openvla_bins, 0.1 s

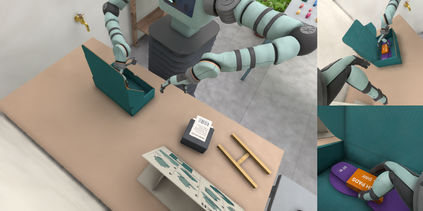R -193 -87 986, 29 74 61, -68 61 -41, 52, tips 12 8 104, 17 73 106, 4 73 105. L 66 -64 778, -9 52 85, 100 8 5, 81, tips 13 11 103, 18 -89 104, 4 -90 105. Base. Camera 1645, 6 -51 -86

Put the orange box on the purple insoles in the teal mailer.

128 128 128 128 128 128 173 128 126 128 128 130 128 128 128 128 112 115 124 127 118 116 255 128 128 128 128 128 128 128 128 128 128 128 128
